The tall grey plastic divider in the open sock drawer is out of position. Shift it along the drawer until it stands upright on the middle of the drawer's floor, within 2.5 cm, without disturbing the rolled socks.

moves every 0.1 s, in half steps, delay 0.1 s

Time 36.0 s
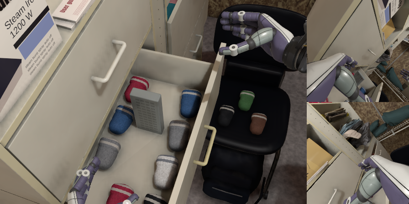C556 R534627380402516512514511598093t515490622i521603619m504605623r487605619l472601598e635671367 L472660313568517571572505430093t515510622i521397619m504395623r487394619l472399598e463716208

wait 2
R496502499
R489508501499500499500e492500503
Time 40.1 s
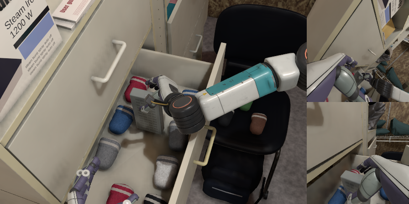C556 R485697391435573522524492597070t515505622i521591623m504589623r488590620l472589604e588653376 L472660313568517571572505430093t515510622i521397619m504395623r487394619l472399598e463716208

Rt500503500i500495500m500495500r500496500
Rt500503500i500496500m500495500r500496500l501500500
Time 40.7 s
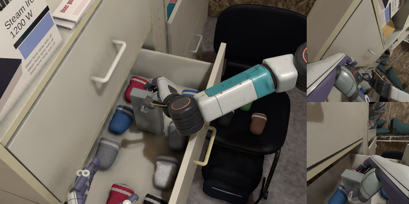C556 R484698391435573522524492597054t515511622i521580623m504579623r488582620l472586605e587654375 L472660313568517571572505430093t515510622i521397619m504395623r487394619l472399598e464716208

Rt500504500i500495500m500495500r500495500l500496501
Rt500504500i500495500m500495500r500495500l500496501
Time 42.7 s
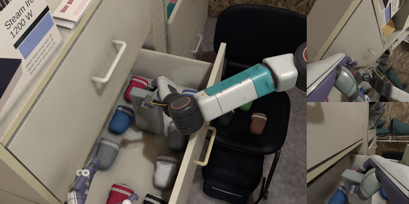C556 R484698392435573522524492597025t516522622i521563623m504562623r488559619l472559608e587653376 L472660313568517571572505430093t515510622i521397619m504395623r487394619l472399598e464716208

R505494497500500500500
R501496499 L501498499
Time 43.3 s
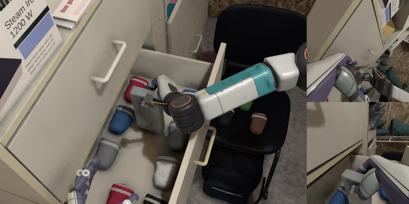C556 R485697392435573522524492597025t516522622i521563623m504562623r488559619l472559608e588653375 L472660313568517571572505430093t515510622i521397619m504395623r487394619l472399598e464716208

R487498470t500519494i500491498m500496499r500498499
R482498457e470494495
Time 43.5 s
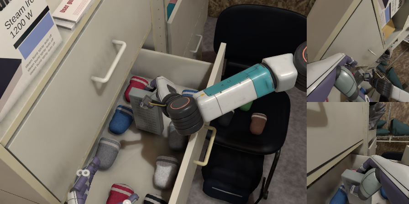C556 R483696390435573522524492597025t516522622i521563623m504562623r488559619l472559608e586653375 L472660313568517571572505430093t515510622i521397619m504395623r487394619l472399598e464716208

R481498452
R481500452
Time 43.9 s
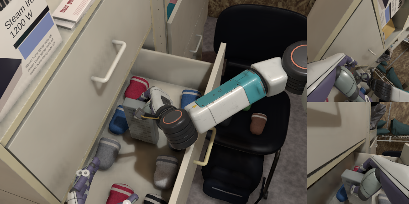C556 R479697380435573522524492597025t515523622i521563623m503562623r488560619l472559608e579653374 L472660313568517571572505430093t515510622i521397619m504395623r487394619l472399598e463716208

R495508482
R498508493
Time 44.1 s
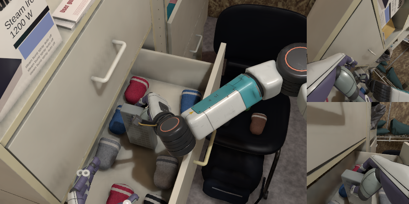C556 R478697377435573522524492597025t515523622i521563623m503562623r488560619l472559608e576654373 L472660313568517571572505430093t515510622i521397619m504395623r487394619l472399598e463716208

hold
hold
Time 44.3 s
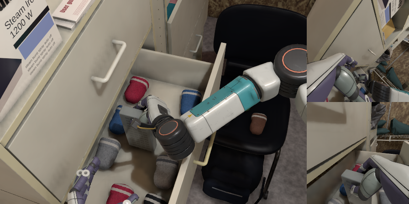C556 R477698376435573522524492597025t515523622i521563623m503562623r488560619l472559608e576654373 L472660313568517571572505430093t515510622i521397619m504395623r487394619l472399598e463716208

L501498499
R500500500
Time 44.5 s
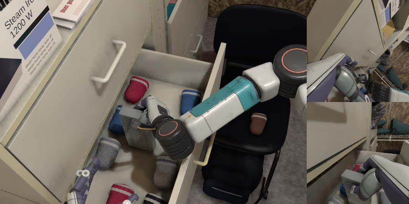C556 R477698375435573522524492597025t515523622i521563623m503562623r488560619l472559608e575654373 L472660313568517571572505431093t515510622i521397619m504395623r487394619l472399598e463716208

R501500501
hold
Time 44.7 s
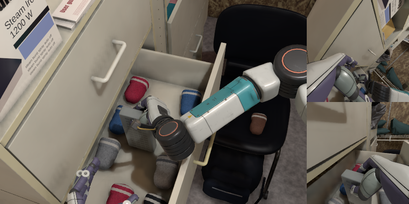C556 R477699375435573522524492597025t515523622i521563623m503562623r488560619l472559608e575654373 L472660313568517571572505430093t515510622i521397619m504395623r487394619l472399598e463716208

hold
hold
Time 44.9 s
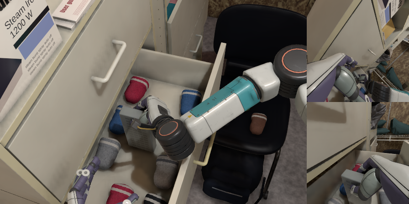C556 R478699376435573522524492597025t515523622i521563623m503562623r488560619l472559608e576654373 L472660313568517571572505430093t515510622i521397619m504395623r487394619l472399598e463716208

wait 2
Rt500510498i500496499m500498499r500499500
Rt501500500i500501500m500499500r500499500
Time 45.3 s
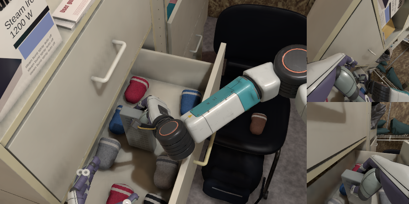C556 R478699376435573522524492597025t515523622i521563623m503562623r488560619l472559608e576654373 L472660313568517571572505430093t515510622i521397619m504395623r487394619l472399598e463716208

Rt500499500m500501500r500501500l500501500
Rm500501500
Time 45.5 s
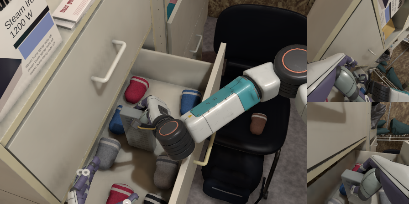C556 R478699376435573522524492597026t515522622i521564623m503562623r487560620l472559608e576654373 L472660313568517571572505430093t515510622i521397619m504395623r487394619l472399598e463716208

Rt499500500i500501500m500502500r500502500l500502500
Rt500499500r500502500l500502500
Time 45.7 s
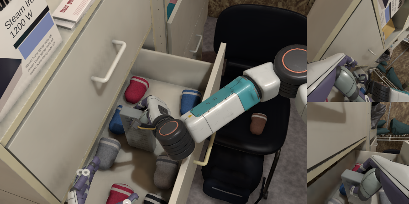C556 R478699376435573522524492597028t515520622i521565623m503563623r487561620l472560608e576654373 L472660313568517571572505430093t515510622i521397619m504395623r487394619l472399598e463716208

Rt500496499i500508500m500505500r500505500l500506500
Rt500494500i500510500m500511500r500508500l500511500
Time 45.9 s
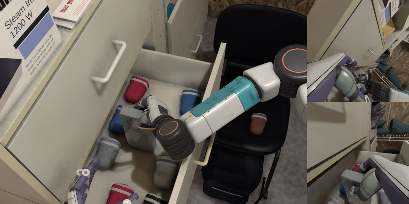C556 R478699376435573522524492597029t515520622i521565623m503564623r487562620l472561608e576654373 L472660313568517571572505430093t515510622i521397619m504395623r487394619l472399598e463716208

Rt500494500i500510500m500512500r500513500l500513500
Rt500498500i500506499r500512500l501511499
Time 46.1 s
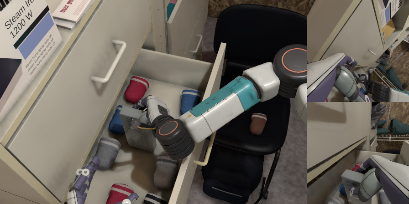C556 R477699376435573522524492597038t515517622i521572624m503569623r487566620l472567608e576654373 L472660313568517571572505430093t515510622i521397619m504395623r487394619l472399598e463716208

Rt500501500l500508499 L501498496
R499500499t500502500
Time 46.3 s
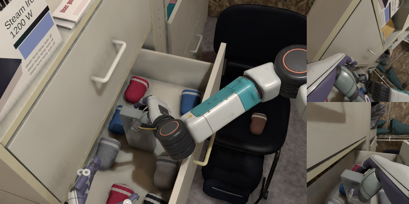C556 R478698376435573523525492597047t515514622i521576623m503576623r487575620l472575608e576654373 L473660313568517571571505430093t515510622i521397619m504395623r487394619l472399598e463716208

R500494497t500499500i500503500m501503500r500503500l500505499e500492500
R504484498t500495500i500506500m501506499r500506500l500507498e503484500
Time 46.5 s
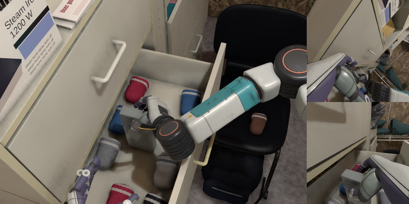C556 R478699376435573522524492597047t515516622i521577623m503577623r487578620l472579607e576655373 L472660313568517571572505430093t515510622i521397619m504395623r487394619l472399598e463716208

R508468497t500492500i500509500m500509499r500509500l500508498
R512452495502500504500t500490500i500509500m500511500r500511500l500508498
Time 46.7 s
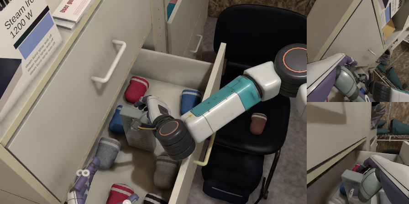C556 R478698375435573522524492597049t515515622i521579623m504579623r487579620l473581607e576653373 L472660313568517571572505430093t515510622i521397619m504395623r487394619l472399598e463716208

R519440493t500491500i500509499m500510500r500509500l500508497
R522432493502500504500m500506500e524464503
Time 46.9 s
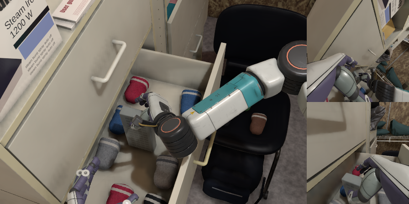C556 R479692375434572523524492597063t515508622i521587623m504587623r487587620l472587605e577651373 L472660313568517571572505430093t515510622i521397619m504395623r487394619l472399598e463716208

R526430488503500505500e526462501 Le501498501
R533432484e528468501
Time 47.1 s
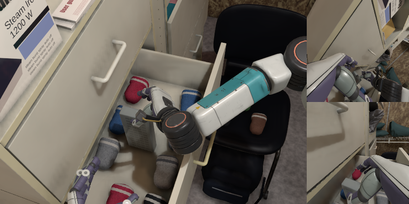C556 R481687374434571523524492597072t515504622i521591623m504591623r487591620l472591603e580647374 L472660313568517571572505430093t515510622i521397619m504395623r487394619l472399598e464716208

R536442481502500504500e528476501 L500500500
R537452479502500504500e528478501
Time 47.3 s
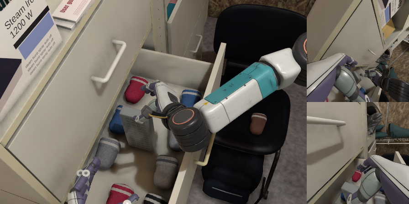C556 R485677372432570524525491597075t515503622i521592622m504592623r487592620l472593603e583644374 L472660313568517571572505430093t515510622i521397619m504395623r487394619l472399598e464716208

R534466480502500504500e526482501
R525482484
